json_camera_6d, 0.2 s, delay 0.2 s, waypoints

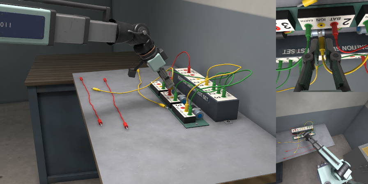R 115 -35 1188, 53 71 45, -27 -37 89, 11. Base. Camera 478, 0 -94 -35
{"arm": {"position": [0.115, -0.035, 1.188], "rotation": [-0.803, 0.596, 0.007, -0.265, -0.369, 0.891], "gripper": 0.011}, "base": [0.000, 0.000, 0.000]}

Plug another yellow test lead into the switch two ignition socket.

{"arm": {"position": [0.120, -0.023, 1.195], "rotation": [-0.800, 0.600, 0.009, -0.265, -0.366, 0.892], "gripper": 0.000}, "base": [0.000, 0.000, 0.000]}
